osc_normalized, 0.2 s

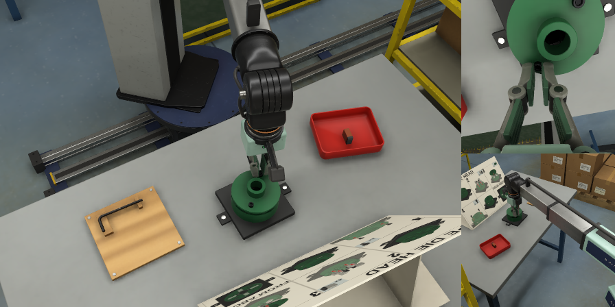R 387 -770 73, 0 0 -100, -88 -48 0, 8. Base. Camera 460 -1328 944, -13 55 -83, 97 24 1

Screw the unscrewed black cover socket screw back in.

[0.018, 0.001, 0.000, 0.001, 0.003, -0.619, 1.00, 0.000, 0.000, 0.000]
